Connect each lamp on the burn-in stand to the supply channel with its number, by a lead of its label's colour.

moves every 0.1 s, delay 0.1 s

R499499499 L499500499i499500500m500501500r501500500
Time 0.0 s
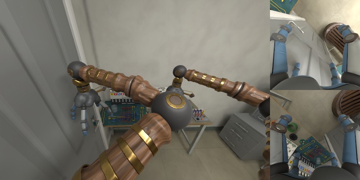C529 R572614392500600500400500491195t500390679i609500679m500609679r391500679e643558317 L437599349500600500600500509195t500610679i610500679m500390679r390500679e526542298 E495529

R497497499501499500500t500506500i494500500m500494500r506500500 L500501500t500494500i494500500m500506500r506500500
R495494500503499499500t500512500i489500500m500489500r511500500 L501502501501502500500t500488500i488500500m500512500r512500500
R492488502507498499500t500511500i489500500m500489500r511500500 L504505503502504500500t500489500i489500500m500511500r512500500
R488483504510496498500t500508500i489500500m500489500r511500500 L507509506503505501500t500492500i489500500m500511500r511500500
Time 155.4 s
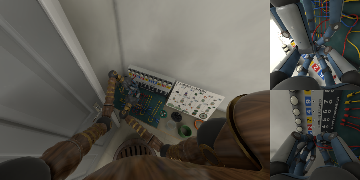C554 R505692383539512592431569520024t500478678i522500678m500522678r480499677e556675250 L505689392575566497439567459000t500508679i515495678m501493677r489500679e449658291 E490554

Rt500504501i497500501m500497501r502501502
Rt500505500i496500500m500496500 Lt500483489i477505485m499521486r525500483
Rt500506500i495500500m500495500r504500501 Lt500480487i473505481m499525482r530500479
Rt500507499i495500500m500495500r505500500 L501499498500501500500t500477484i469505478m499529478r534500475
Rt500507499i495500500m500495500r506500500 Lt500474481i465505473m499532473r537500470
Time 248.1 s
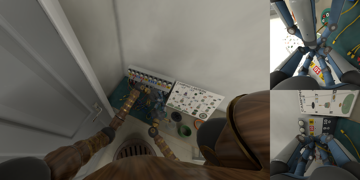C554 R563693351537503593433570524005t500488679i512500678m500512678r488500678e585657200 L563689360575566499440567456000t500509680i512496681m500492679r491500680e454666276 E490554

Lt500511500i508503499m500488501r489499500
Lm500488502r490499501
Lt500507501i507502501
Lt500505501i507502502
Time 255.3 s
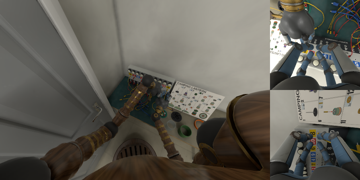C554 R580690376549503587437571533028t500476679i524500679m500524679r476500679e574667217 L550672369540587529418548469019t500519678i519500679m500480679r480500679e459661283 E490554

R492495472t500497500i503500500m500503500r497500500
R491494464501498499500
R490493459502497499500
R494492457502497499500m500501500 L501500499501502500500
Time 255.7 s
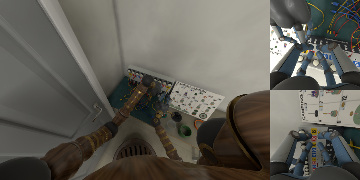C554 R576689364547502588437571532035t500473679i527500679m500527679r473500679e579662207 L550672369540587529418548469019t500519678i519500679m500480679r480500679e459661283 E490554

R500491458 L503502500501505501500
R509491461501499500500 L506504501502508502500
R515491465501499500500 L509505503502511503500
R518491471 L512507503502513504500
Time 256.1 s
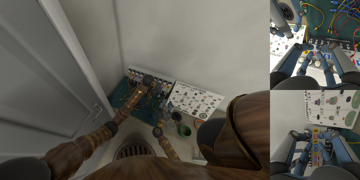C554 R577685346544501590436571531036t500472679i527500679m500528679r473500679e587652193 L552673370540587528415547475019t500519678i519500679m500480679r480500679e460661285 E490554

R519491477501500499500 L513508503503515504500
R515494484 L514508503504517504500
R509496489 L514508503504517504500
R504497494 L514508503503517504500
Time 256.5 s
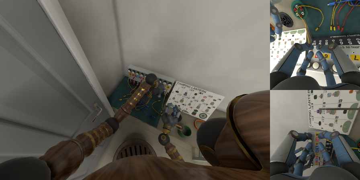C554 R584682336543500590436571530036t500472679i527500679m500528679r473500679e593643184 L558677372540589522409542497019t500519678i519500679m500480679r480500679e461657291 E490554

L514508503503517504500
L514508504503517504500
L514510503503516504500
L512515502503514503500
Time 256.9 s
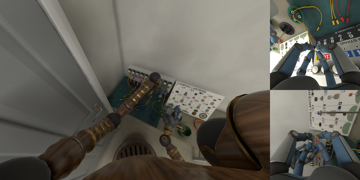C554 R586681335543500590436571531036t500472679i527500679m500528679r473500679e594641183 L565681373539591515409535524019t500519678i519500679m500480679r480500679e464652297 E490554

L509520501503512503500
L506528501503509502500
L503534500502507501500
L501541499501505501500
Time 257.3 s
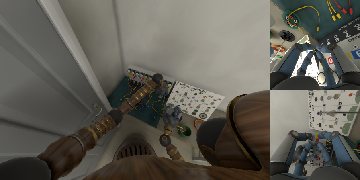C554 R586681335544500590436571531036t500472679i527500679m500528679r473500679e594642183 L569691375537592512414529542019t500519678i519500679m500480679r480500679e466649300 E490554

L500543499501504501500
L499540498501503501500
L499533498501502500500
L499523499501501500500
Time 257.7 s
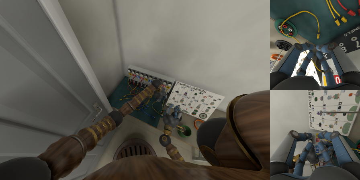C554 R586681335544500590436571531036t500472679i527500679m500528679r473500679e594642183 L570709375536593510416527548019t500519678i519500679m500480679r480500679e467650298 E490554

L498515499
L499507499501500500500
hold
hold
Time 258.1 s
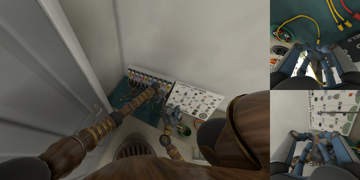C554 R586681335544500590436571531036t500472679i527500679m500528679r473500679e594642183 L570717375536593510417527549019t500519678i519500679m500480679r480500679e467651297 E490554

hold
hold
hold
L499504498500502500500
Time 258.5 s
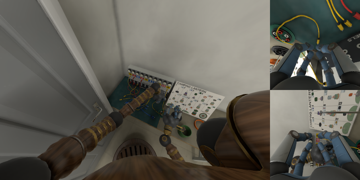C554 R586681335544500590437571531036t500472679i527500679m500528679r473500679e594642183 L570717375536593511417526549019t500519678i519500679m500480679r480500679e467651297 E490554

L500510497500504500500
L502515499500504500500
L505516502500504500500
L508512507500503499500
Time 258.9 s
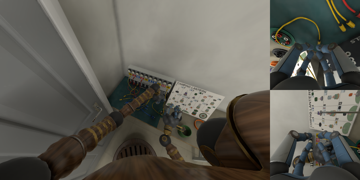C554 R586681335544500590437571531036t500472679i527500679m500528679r473500679e594642183 L570722375536593509419526553019t500519678i519500679m500480679r480500679e468650298 E490554

L511507511
L509506510
L506506507
L502505503501500500500
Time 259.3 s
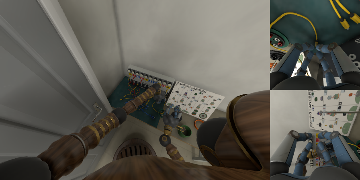C554 R586681335544500590436571531036t500472679i527500679m500528679r473500679e594642183 L575727379537593507421527555019t500519678i519500679m500480679r480500679e474644302 E490554

L500504500
hold
L499499499500500500500
L499499499t500498500i497500500m500503500r503500500
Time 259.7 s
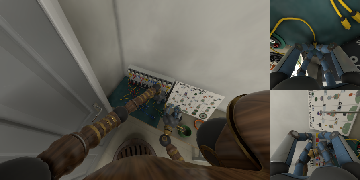C554 R585681335544500590437571531036t500472679i527500679m500528679r473500679e594642183 L575729380537593508421527555019t500519678i519500679m500480679r480500679e476643303 E490554

Lt500496500i495500500m500505500r505500500
Lt500496500i495500500m500505500r505500500
Lt500496501i494500500m500506500r506500500
Lt500495500i494501499m500506499r506500499
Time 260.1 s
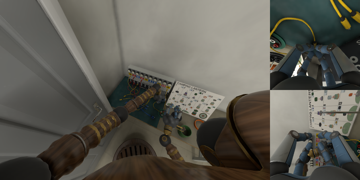C554 R586681335544500590436571531036t500472679i527500679m500528679r473500679e594642183 L575729380537593508421527555013t500516679i516499679m500484679r484500679e476642303 E490554

Lt500494500i493501499m500506500r506500500
Lt500493499i492501499m500506500r506500500
Lt500492498i492502498m500507499r507500500
Lt500491498i489502499m500510499r509500499
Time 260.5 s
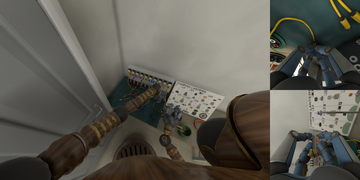C554 R586681335544500590437571531036t500472679i527500679m500528679r473500679e594642183 L575729380537593508421527555005t500513681i514498681m500488681r488500681e476642303 E490554

Lt500490499i488502498m500511498r510500498
Lt500490498
Lt500481488i470503485m500529485r528500486
Lt500469477i452503468m500547468r546501469
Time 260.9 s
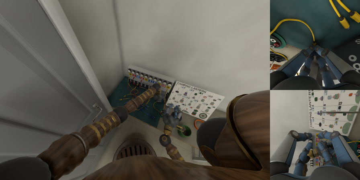C554 R586681335544500590437571531036t500472679i527500679m500528679r473500679e594642184 L575728380537593508421527555003t500510683i512497684m500488684r489499684e476643303 E490554

Lt500462469i441503453m500559453r558501453
hold
Lt500462471i444502454
hold
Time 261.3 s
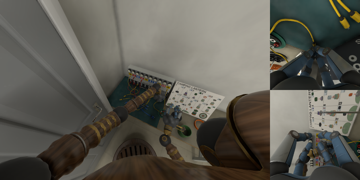C554 R586681335544500590436571531036t500472679i527500679m500528679r473500679e594642183 L575728380537593508421527555000t500510682i508498683m498491684r491501683e476642303 E490554

hold
hold
L499498498
L499493498
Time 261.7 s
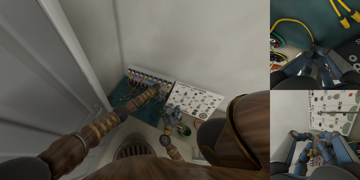C554 R586681335544500590437571531036t500472679i527500679m500528679r473500679e594642183 L576728380537593508421527555000t500510682i508498683m498491683r491501683e476642303 E490554

L499489499
L499489499
L499493498
hold
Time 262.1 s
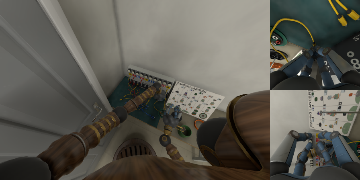C554 R586681334544500590437571531036t500472679i527500679m500528679r473500679e594642183 L575724380537593508421527555000t500510682i508498683m498491683r491501683e475643303 E490554

hold
hold
L498497497
L496494495
L492490492
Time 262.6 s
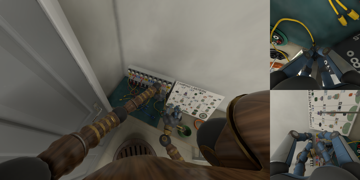C554 R586681334544500590436571531036t500472679i527500679m500528679r473500679e594642183 L575724379537593508421527555000t500510682i508498683m498491683r491501683e474644303 E490554

L490486489
L488482487499498499500
L486480486497496498500
L485479486495493496500
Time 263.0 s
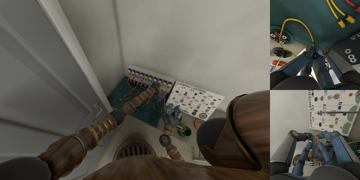C554 R586681335544500590436571531036t500472679i527500679m500528679r473500679e594642183 L571718375537593508420527554000t500510682i508498683m498491683r491501683e468649299 E490554

L484478488493491495500
L484477489492489494500
L484477490491487493500
L485479490490486492500
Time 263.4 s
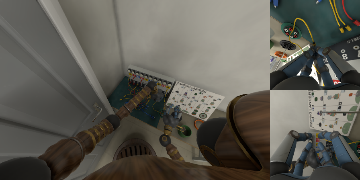C554 R586681335544500590437571531036t500472679i527500679m500528679r473500679e594642183 L565709370543590505416538540000t500510682i508498683m498491683r491501683e461655293 E490554

L486480493490486492500
L488483497490486493500
R499499499 L489486500490487493500
R494500502500499500500 L490489503491487492500
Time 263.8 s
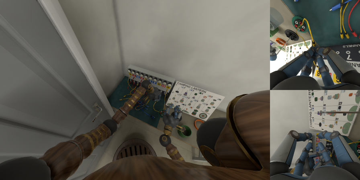C554 R586681335544500590437571531036t500472679i527500679m500528679r473500679e594642183 L559700367552585503416551515000t500510682i508498683m498491683r491501683e457660287 E490554

R487501504 L492491506491487492500
R479502508500498500500 L493492506490487493500
R471503511500497500500 L492492506491486493500
R463504515500497500500 L492492506491486492500
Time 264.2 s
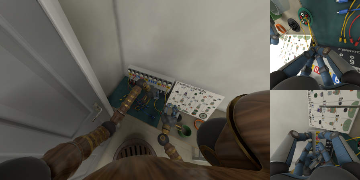C554 R580682337542500591436571530036t500472679i527500679m500528679r473500679e593644186 L556696370561579503421561490000t500510682i508498683m498491683r491501683e455662284 E490554

R457505518500496500500 L492492506491487492500
R455505519500496500500 L492491506491487493500
R456505518500496500500 L493492506492487493500
R461504516500496500500 L494493505493488493500
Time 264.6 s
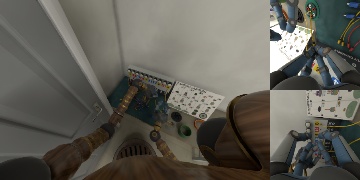C554 R563684345537500593435571527036t500472679i527500679m500528679r473500679e587653194 L553692373569572506433566466000t500510682i508498683m498491683r491501683e453664281 E490554

R468503513500496500500 L494494504494490495500
R476503509 L495495503495493496500
R485501505500498500500 L497497501497495497500
R492500502
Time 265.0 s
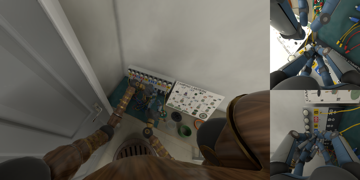C554 R548686351533499594434571524036t500472679i527500679m500528679r473500679e582659202 L551689375573567510445567450000t500510682i508498683m498491683r491501683e452665279 E490554

hold
hold
hold
R502499504497499499500
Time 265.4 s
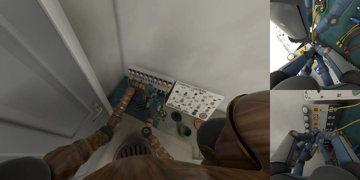C554 R546687352532499595433571523036t500472679i527500679m500528679r473500679e582660203 L551689376574567511447567448000t500510682i508498683m498491683r491501683e452665278 E490554

R505498509493497499500
R508498514489495498500
R509499518488494497500m500499500
R507502518491496498500t500503499i495500498m500494498r505500498e492503502
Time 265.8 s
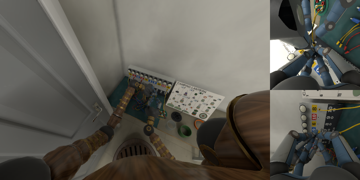C554 R549687356528508596434574513036t500472679i527500679m500528679r473500679e581659202 L551689376574566511447567448000t500510682i508498683m498491683r491501683e452665278 E490554

R506507516495498499500t500502500i498500500m500498500r502500500e492505507
R505510514t500502499i497500499m500497498r503500499
R504509512t500509496i488500494m500487494r512500494
R503506509t500501500i500500501m500501500r499499500
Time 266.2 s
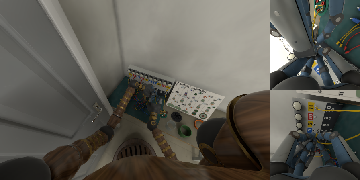C554 R552690364525516596435576504030t500474678i525500678m500524678r476501678e578661204 L551689376574566511447567448000t500510682i508498683m498491683r491501683e452665278 E490554

R502503505t500505498i492500497m500492497r507499497
R500500502t500496503i505500504m500505504r494499504 L499498498
Rt500501499i497500498m500498499r501500500
Rt500510495i486500492m500487493r511500494
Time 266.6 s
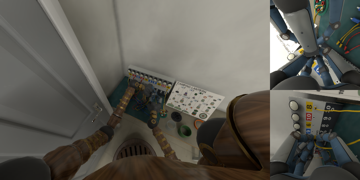C554 R552692367524516596435576504020t500479677i519500676m500518676r482500675e578662206 L551689376574567511447567448000t500510682i508498683m498491683r491501683e452665278 E490554

Rt500502502i499500502m500499502r497500504
Rt500498504r495500505
Rt500498504i511500505m500504505r495500505
Rt500504500m500498501r499500503
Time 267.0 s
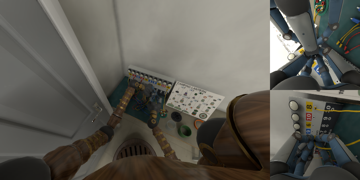C554 R553692367525517596435576504016t500481678i517500677m500516677r485500676e578663207 L551689376574566511447567448000t500510682i508498683m498491683r491501683e452665278 E490554

Rt500506500m500495501r500501503
Rt500505500m500495500r501501502
Rt500500499m500494500r496500502
Rt500499499m500494499
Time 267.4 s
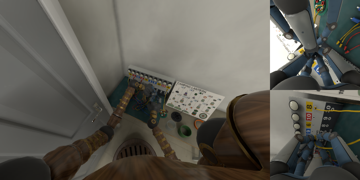C554 R552692367524516596435576504009t500485679i523500679m500514680r487500678e578662206 L551689376574567511447567448000t500510682i508498683m498491683r491501683e452665278 E490554

Rt500505497i495500497m500493496r503500498
Rt500515493i483500491m500483489r516501492
Rt500522488i473500484m500473480r526501483
Rt500522487i476500485m499470478r526500482
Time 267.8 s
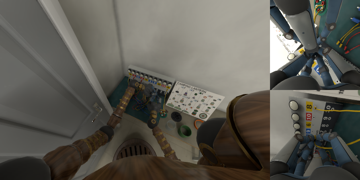C554 R552692367524516596435576503006t500486678i517500675m501511679r489500676e578662206 L551689376574566511447567448000t500510682i508498683m498491683r491501683e452665278 E490554

Rt500521486i482500488m499470477
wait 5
Lt500466474i449502460m502552459r552499459
Lt500483486i472502479m502529479r528499480
Lt500505497i501502493m502498495r500499493
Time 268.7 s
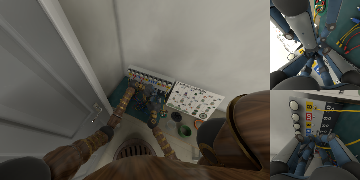C554 R552692367525516596435576504003t500487678i511500673m501510678r491500675e578662206 L551689376574567511447567448000t500510682i508498683m498491683r491501683e452665278 E490554

Lt500512499i512502495m502485498r488499495
R500499500t500519488m500475482 Lt500508499i511502497m502490497r489498497
Rt500518489i485501490m500477484r520500486 Li511501501m501493498r491499500
Rt500515491i489501493m500481487r516500489 Li510501503
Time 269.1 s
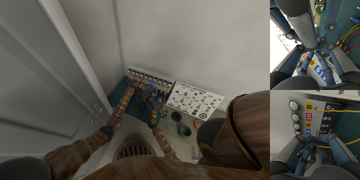C554 R553692367525517595435576504000t500488678i512499673m500508676r492500675e578663207 L551689376574566511447567448019t500520680i513499676m500481680r484500678e452665278 E490554

Rt500517490i486501491m500478485r519500487 Li511501504
Rt500519488i483500489m500475482r522500484 Li512501505
Rt500520487i482500487m500474481r523500483 Li512502505
L499498497i513502506
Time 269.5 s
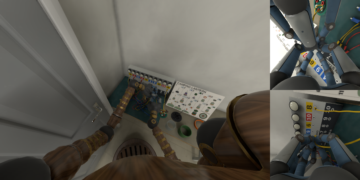C554 R553692367525516595435576504000t500488678i512499673m500508676r492500675e578662206 L551689376574567511447567448021t500521679i515499676m500479679r479500679e452665278 E490554

L496495497i514502506
L492492497i513502506
L487488496501501502500i512503505
L483485498502501504500m500501500r501500500
